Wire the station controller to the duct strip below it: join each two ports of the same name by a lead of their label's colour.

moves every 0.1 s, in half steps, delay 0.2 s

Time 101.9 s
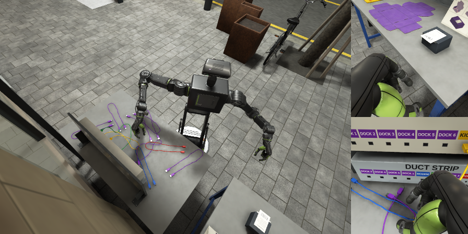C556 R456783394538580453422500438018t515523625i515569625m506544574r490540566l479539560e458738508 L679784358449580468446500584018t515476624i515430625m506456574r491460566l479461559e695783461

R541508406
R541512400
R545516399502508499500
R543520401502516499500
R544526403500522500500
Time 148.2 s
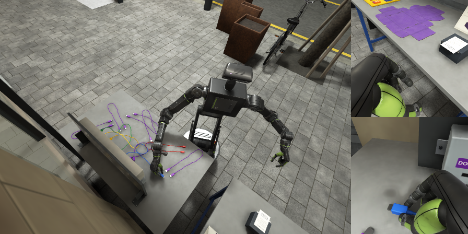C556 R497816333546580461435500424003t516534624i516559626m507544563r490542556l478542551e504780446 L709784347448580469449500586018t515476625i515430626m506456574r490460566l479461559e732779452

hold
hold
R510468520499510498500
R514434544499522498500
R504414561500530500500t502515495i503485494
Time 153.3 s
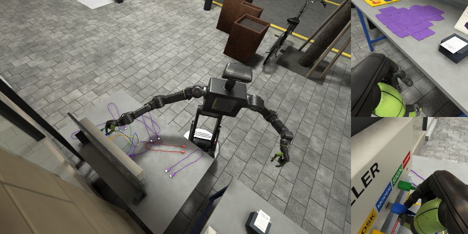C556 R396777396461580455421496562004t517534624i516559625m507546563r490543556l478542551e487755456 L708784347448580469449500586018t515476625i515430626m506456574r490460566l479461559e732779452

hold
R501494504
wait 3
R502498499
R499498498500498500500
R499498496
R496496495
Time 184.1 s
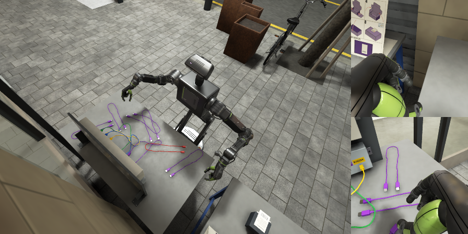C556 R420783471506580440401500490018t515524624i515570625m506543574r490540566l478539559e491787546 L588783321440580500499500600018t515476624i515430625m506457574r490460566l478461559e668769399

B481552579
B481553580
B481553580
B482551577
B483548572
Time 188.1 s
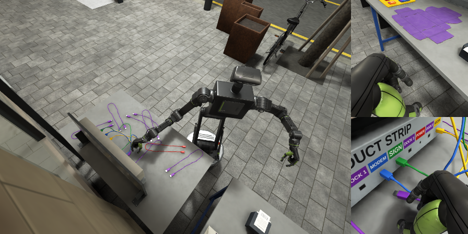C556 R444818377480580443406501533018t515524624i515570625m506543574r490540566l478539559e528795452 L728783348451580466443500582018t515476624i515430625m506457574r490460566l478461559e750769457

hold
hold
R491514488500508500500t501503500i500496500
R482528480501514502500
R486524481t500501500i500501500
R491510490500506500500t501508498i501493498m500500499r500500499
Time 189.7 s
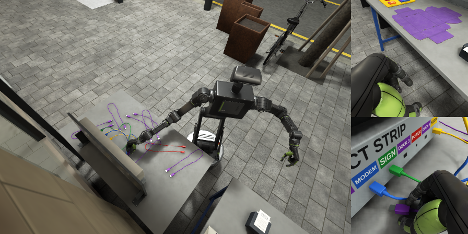C556 R431823377476580445408500540011t515528625i516565625m506544574r490540566l479539559e523791446 L728783348451580466443500582018t515476624i515430625m506457574r490460566l478461559e750769457

R502522501i498504501
Ri498505501
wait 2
Ri497506502
Ri497507502
hold
Ri497508501
hold
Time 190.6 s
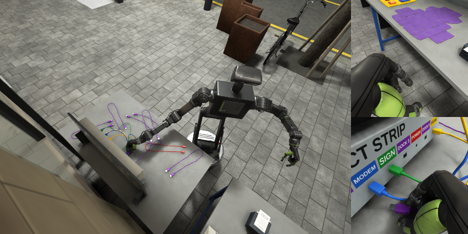C556 R431823377474579444408498540011t515528624i516564625m506544574r490540566l479539559e523791446 L729783348450580466443500582018t515476624i515430625m506457574r490460566l478461559e750769457

Ri497509501
hold
hold
hold
R502516501i497504501
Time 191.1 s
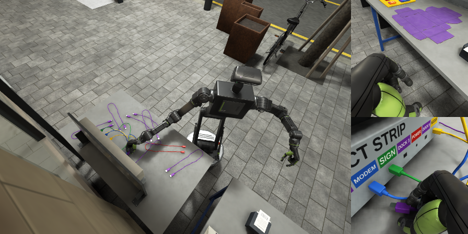C556 R431824377474579444408498540014t515528624i515569626m507544574r490540566l479539559e523791446 L728783348451580466443500582018t515476624i515430625m506457574r490460566l478461559e750769457

R504498501
R503482503503498495500i498500500
R489474507501488498500i499499500
R482478509500480500500i499497500
R488502508500486500500i499497499
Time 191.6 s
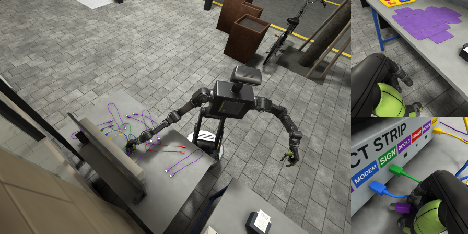C556 R431821378478580445407500537015t515527624i514572626m507544574r490540566l479539559e522790447 L728783348451580466443500582018t515476624i515430625m506457574r490460566l478461559e750769457

R495522504i499497499
R500528500i499498499
R500522500
R501514502500500500500
Ri499504501
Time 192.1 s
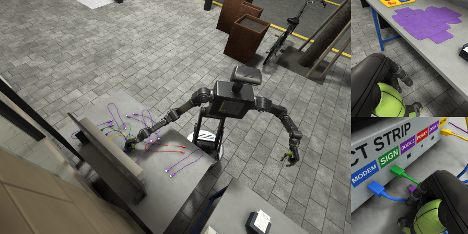C556 R429825378481580443405499531011t515527624i515563625m507544574r490540566l479539559e521789448 L728783348451580466443500582018t515476624i515430625m506457574r490460566l478461559e750769457

Ri498505501
hold
Rt500505500i500498501
Ri500497500
Rt500505500i501496500
Rt500504500i501496500
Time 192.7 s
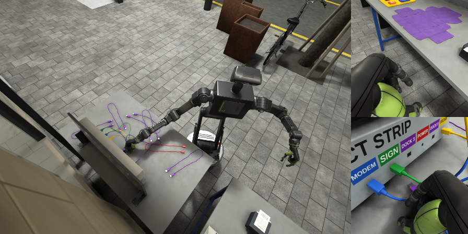C556 R429825378481580443405499531008t515529624i515561625m507544574r490540566l479539559e521789448 L728783348451580466443500582018t515476624i515430625m506457574r490460566l478461559e750769457

R500502500t500504500i500498501
R500500500t500504500i500498501
Rt499505500i500497500
Rt499505500i500495500
Rt499505500
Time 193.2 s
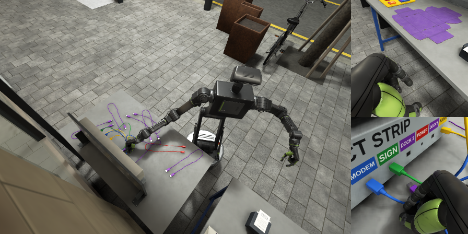C556 R429826379481580443405499531000t516536624i516555626m506544574r490540566l479539559e521789448 L728783348451580466443500582018t515476624i515430625m506457574r490460566l478461559e750769457

Rt500505500i501495499
Rt500506500i501495499
Rt500507499
Rt499507499
Rt500507497i501495498
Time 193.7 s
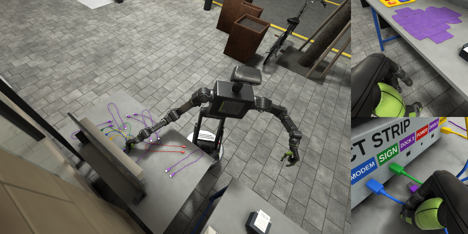C556 R429826379481580443405500531000t516540626i517551626m506544574r490540566l479539559e521789448 L728783348451580466443500582018t515476624i515430625m506457574r490460566l478461559e750769457

Rt501517493i503485494m500500498r500500498l500500498
Rt502528488i504475488m500500497r500500497l501500497
R500498500t503536483i504469482m500500497r500500497
R500492500i500472483m500500497r500500497l501501497
R502488499i504471482m500500497r500500497
R515488494t510530486i505475484m500500497r500500497l500500498
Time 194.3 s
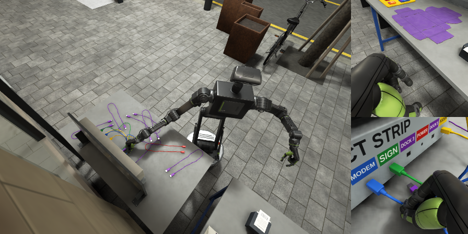C556 R429825379481580443405500531000t511543624i519548625m506544571r490540563l479539557e521789448 L728783348451580466443500582018t515476624i515430625m506457574r490460566l478461559e750769457

R532490487t510524489i504483489m500500497r500500497l500500498
R541494483m500500497l500500498
R537492484t510524488m500500497r500501497l500501498e514512506
R528482488i504482488m500500497l500501498
R517466493m500500497
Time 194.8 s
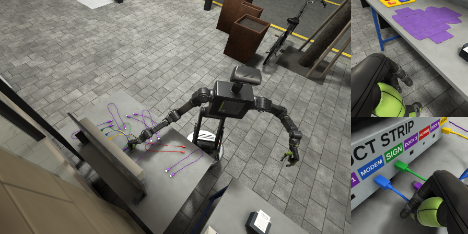C556 R436823376481580443405500531000t508552622i519538621m506546569r490540559l479540553e524792449 L728783348451580466443500582018t515476624i515430625m506457574r490460566l478461559e750769457

R508456498m500500497r500501499l500501499
R502454499l500501499
R498466501t509513494i502493496r500501499
Rt508506496i501498499m500500497r500501498l500501498
R500498500t507501499i501503501r499501498
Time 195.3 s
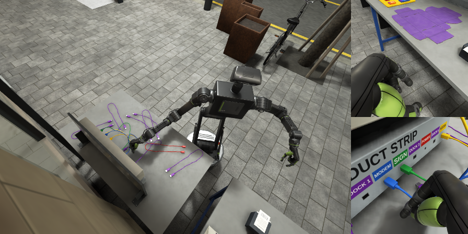C556 R439814374481580443405499531000t508553621i519538620m506548567r490541557l478541551e523791449 L728783348451580466443500582018t515476624i515430625m506457574r490460566l478461559e750769457

Rt506496502i500506502m500500497r499501498l500501498
R500504500t504493503i498509502m500499499r499501500l500500501
R499528502t504494503i499507502m500497500r500500502l501499503
R495550504t504495502m500497502r500499504l501498504
R495554504i500506503m500497503r500499504l501498504
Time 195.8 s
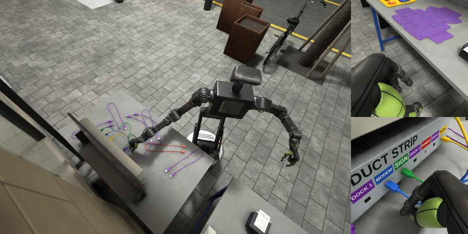C556 R439814374481580443405499531000t509551621i520542621m506547564r490543555l478542550e524792449 L728783348451580466443500582018t515476624i515430625m506457574r490460566l478461559e750769457

R495542504t504495502i501506503m500500502r500500502l500500501
R499524502t503490503i500511505m500500502r500500502l500500502
Rt503479503i500521505m500501504r500498503l501498503
Rt503473503i499527504m500499507r500498504l501498504
Rt502476502i499523502m500499507r500500502l500500502
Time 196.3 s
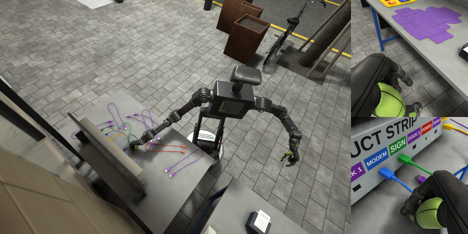C556 R438825375481580443405499531000t509548622i520546623m506545567r490542560l478541554e525793449 L728783348451580466443500582018t515476624i515430625m506457574r490460566l478461559e750769457

Rt501488500i499512500r500500502l500500502
Rt501496500i499504500r500500502
Rt502499500i498500499r500500502
Rr500500502l501500502
R500490500i498499500
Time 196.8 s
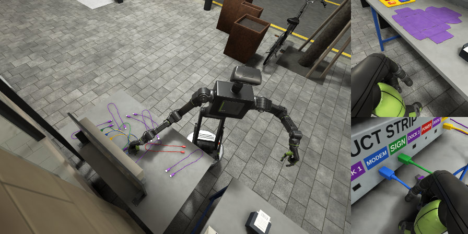C556 R438825375481580443405499531020t513522624i518571626m506544574r490540564l478539558e525793449 L728783348451580466443500582018t515476624i515430625m506457574r490460566l478461559e750769457

R501480502t501501500
R504460513
R507448525
R506462521t501501500i499499499
hold
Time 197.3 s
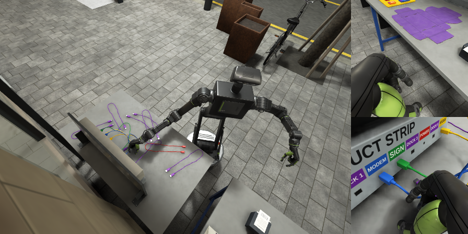C556 R438820377481580443405499531019t514523624i516571626m506544574r490540566l479539560e525793450 L728783348451580466443500582018t515476624i515430625m506457574r490460566l478461559e750769457

hold
hold
R521488492e504502507
R546476487
R567464488
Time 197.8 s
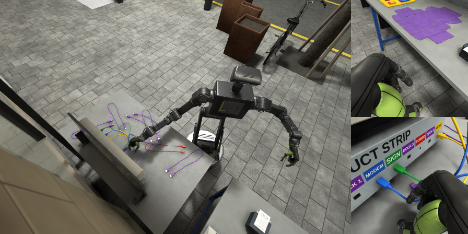C556 R440816378481580443405500531018t515524624i515570625m506544574r490540566l479539560e525793453 L728783348451580466443500582018t515476624i515430625m506457574r490460566l478461559e750769457

R576456491
R575452500
R566458505
R539474506
R513490503
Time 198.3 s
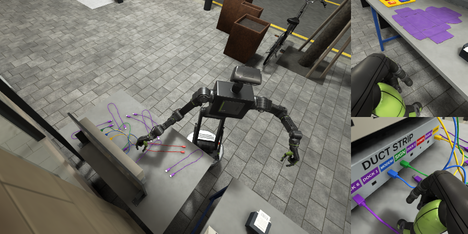C556 R459805377480580443405499531018t515524624i515570625m506544574r490540566l479539560e532798455 L728783348451580466443500582018t515476624i515430625m506457574r490460566l478461559e750769457

hold
hold
R515480500500482500500e487494522
R532462502500466500500e480488539
R544456502500462500500e483488542
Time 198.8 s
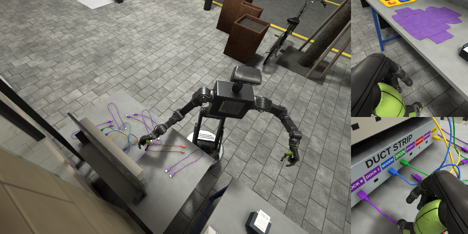C556 R461804377482580443405500530018t515524624i515570625m506544574r490540566l479539560e532798455 L728783348451580466443500582018t515476624i515430625m506457574r490460566l478461559e750769457

R551462503500462500500
R556468501500460500500
R556472499499460498500
R556474499499460498500
R556474499500460500500
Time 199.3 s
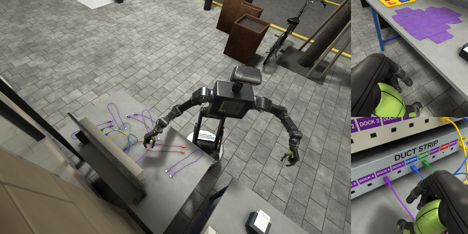C556 R476793377505580440400500491018t515524624i515570625m506544574r490540566l479539560e528795467 L728783348451580466443500582018t515476624i515430625m506457574r490460566l478461559e750769457

R558476501500460500500
R558476499500460500500
R558478499500460500500
R558478499499460498500
R558480499499462498500
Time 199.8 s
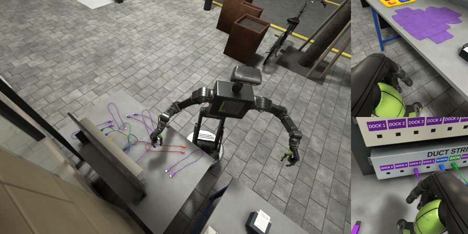C556 R493787377526580446411499455018t515524624i515570625m506544574r490540566l479539560e525792473 L728783348451580466443500582018t515476624i515430625m506457574r490460566l478461559e750769457

R553480498500466500500
R535488499500478500500
hold
hold
hold
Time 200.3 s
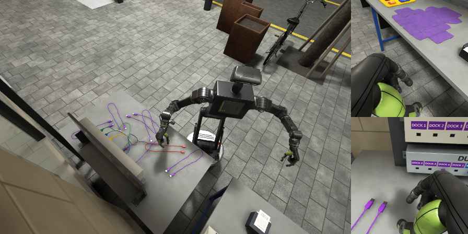C556 R504783377538580454424500435018t515524624i515570625m506544574r490540566l479539560e523790475 L728783348451580466443500582018t515476624i515430625m506457574r490460566l478461559e750769457

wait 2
B500497498
B500492494
B500487489
B499482484
B499476480
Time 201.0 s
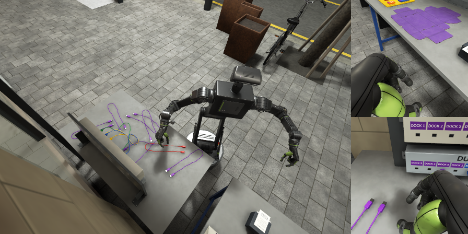C556 R502783378538580454423500436018t515524624i515570625m506544574r490540566l479539560e522790476 L727784348450580466444500583018t515476624i515430625m506457574r490460566l478461559e749769457

R496500501 B499470476
B499465472
B499461468
B498457465
B498452461
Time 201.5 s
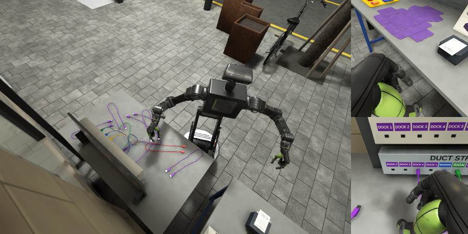C556 R482783391534580451418500442018t515524624i515570625m506544574r490540566l479539560e510790486 L704783343448580470450500587018t515476624i515430625m506457574r490460566l478461559e735769450

B497449457
B497445454
B497442452
B497439450
B496436447
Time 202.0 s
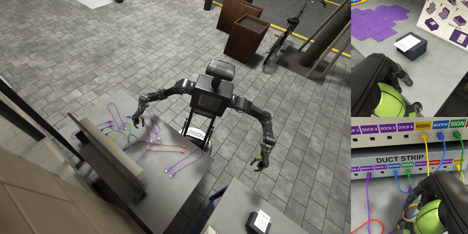C556 R444783422526580446410500457018t515524624i515570625m506544574r490540566l479539560e485790515 L654783338444580479465500594018t515476624i515430625m506457574r490460566l478461559e699769438

B496434445
B496432444
B496431443
B495431443
B495431442
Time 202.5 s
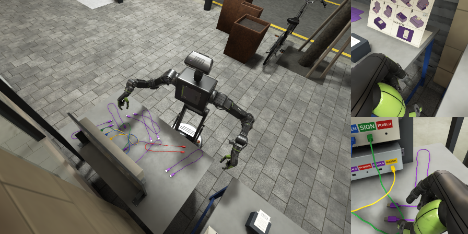C556 R410783463516580442404500474018t515524624i515570625m506544574r490540566l479539560e468790544 L601783343441580490483500599018t515476624i515430625m506457574r490460566l478461559e667769433

B496430443
B496431443
B496432444
B495433444
B496435446
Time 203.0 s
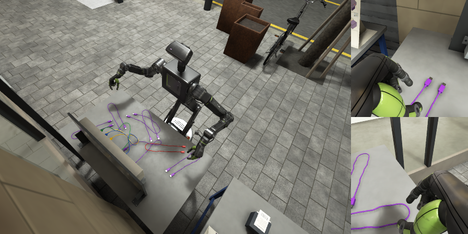C556 R379784519503580440400500495018t515524624i515570625m506544574r490540566l479539560e454790585 L540783361440580503504500600018t515476624i515430625m506457574r490460566l478461559e624769435

B496438448
B497439450
B497442453
B497446455
B497450459
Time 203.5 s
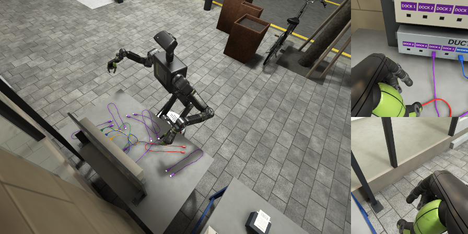C556 R361783581490580441401500517018t515524624i515570625m506544574r490540566l479539560e448790633 L484783392442580516526500597018t515476624i515430625m506457574r490460566l478461559e579769447

B498454462
B499458465
B499463469
B499467473
B499472477
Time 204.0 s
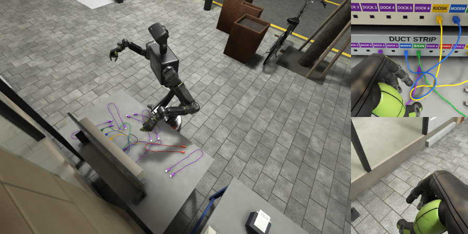C556 R356784621482580443404500530018t515524624i515570625m506544574r490540566l479539560e449790657 L454783417445580523538500592018t515476624i515430625m506457574r490460566l478461559e558769457

B499478481
B499483486
B500488491
B500494495
hold
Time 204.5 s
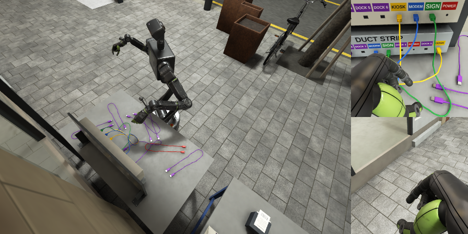C556 R357784646477580444407500537018t515524624i515570625m506544574r490540566l479539560e452790675 L436783434447580528546500589018t515476624i515430625m506457574r490460566l478461559e543769466

hold
hold
hold
hold
hold
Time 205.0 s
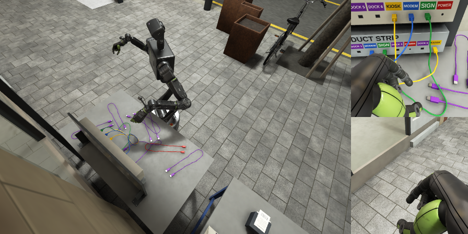C556 R357783647477580445407500538018t515524624i515570625m506544574r490540566l479539560e453790675 L435783435447580528546500589018t515476624i515430625m506457574r490460566l478461559e542769466

L523510479500496500500t500496500i500505500
L549524453500490500500
L566534438500488500500t500496500i500505500
L571538433500488500500t500496500i500504500
L571542433500486500500t500496499i500505499
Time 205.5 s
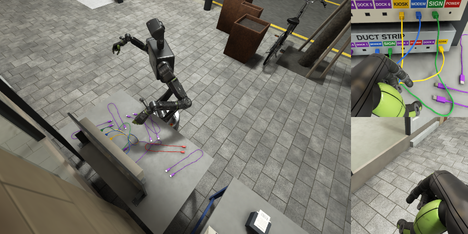C556 R357784647477580445408500538018t515524624i515570625m506544574r490540566l479539560e453790675 L442787428446580525542500591013t515473624i515434625m506457574r490460566l478461559e546772471

L567546434500486500500t502483495i503518494m500500498r500500498l501500498
L565552434500486500500t500495499i500506498m500500501r500500499l501500500e512506520
L562556437500486500500t501487496i502513495m500500498r500500498l501500498e508506514
L553564444500486500500t499504502i499496502m500500501r500500501l500500501e501512512
L541572453499488498500t499508502i498490503m500500501
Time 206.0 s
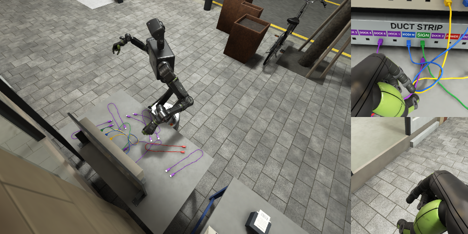C556 R357783647477580445408500538018t515524624i515570625m506544574r490540566l479539560e453790675 L458798412443580520532500595000t516461621i517447622m506456573r490460565l479461558e549774477

L523568469499490498500t499509503
L506558484500492500500l500500501
L498534494498494501500
hold
hold
